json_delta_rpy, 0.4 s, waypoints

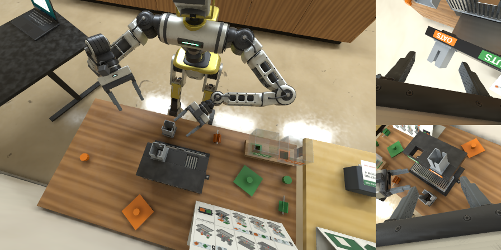R 461 -144 378, 50 50 -71, 71 -70 0, 78. L 440 48 200, 75 -61 -27, 56 79 -24, 82. Base. Camera 719 152 933, -37 -10 -92, -26 97 -1

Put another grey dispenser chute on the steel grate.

{"right": {"position": {"x": 0.1, "y": -0.1, "z": 0.0}}, "left": {"position": {"x": 3.5, "y": -4.6, "z": -16.4}, "rotation": {"roll": -12.5, "pitch": 23.0, "yaw": 12.5}}, "base": {"forward": 0.3, "left": 0.1, "turn_left": 0.0}}
